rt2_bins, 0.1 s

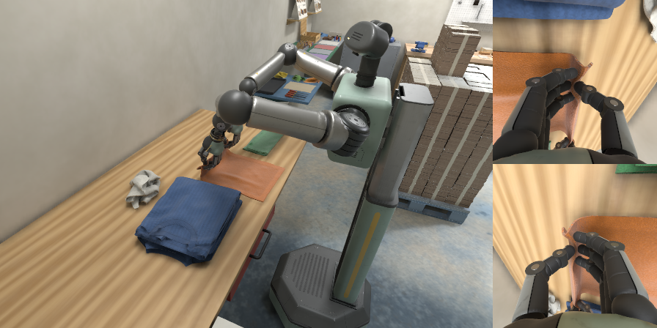R 606 -34 943, 34 -1 -94, -94 -3 -34, 3, tips 0 -9 143, 23 7 145, 0 12 146, -23 6 145. L 608 165 940, 33 0 -94, 94 1 33, 2, tips 0 8 143, 23 -5 144, 0 -12 146, -23 -6 145. Base. Camera 78 1070 1635, 30 -78 -55, -93 -38 3

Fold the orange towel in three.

0 121 128 130 128 119 128 255 128 128 128 128 127 128 128 128 128 128 128 128 121 128 130 128 120 128 255 128 128 128 128 128 128 128 128 128 128 128 128 128 128 128
